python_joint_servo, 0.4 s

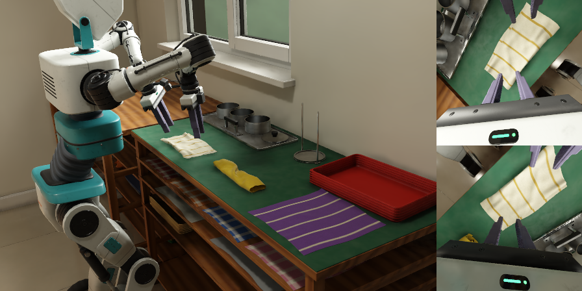R joints 113 26 -117 110 -83 67 -53, 436 -97 75, 13 0 -99, 74 66 9, 36. L joints 109 19 -110 130 74 -75 64, 374 49 75, 37 -1 -93, -70 -66 -27, 36. Torso joints 310. Base. Camera -401 -1705 702, 46 81 -35, 86 -51 -5
right.servo_j([1.977, 0.462, -2.049, 1.927, -1.448, 1.163, -0.916])
right.gripper.move(0.036)
left.servo_j([1.904, 0.340, -1.928, 2.261, 1.285, -1.304, 1.121])
left.gripper.move(0.036)
torso.move(0.310)
base.move(0.000, 0.000, 0.000)

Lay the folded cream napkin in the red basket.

right.servo_j([1.930, 0.418, -2.014, 1.814, -1.404, 1.190, -1.208])
right.gripper.move(0.040)
left.servo_j([1.880, 0.296, -1.905, 2.231, 1.268, -1.320, 1.366])
left.gripper.move(0.040)
torso.move(0.309)
